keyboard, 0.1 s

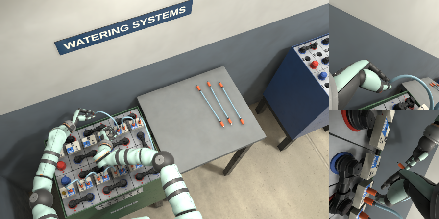R -217 1462 601, 58 53 62, -72 -3 70, 9, tips 13 24 105, 13 55 105, 6 37 62. L -319 1408 666, 89 38 25, 27 1 -96, 0, tips 12 -30 106, 14 -46 106, 6 -38 53. Base. Camera 2394, 2 90 44, 100 -2 0

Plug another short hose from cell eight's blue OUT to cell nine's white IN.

R> a5 r11 s6 L> d1 s6 e1
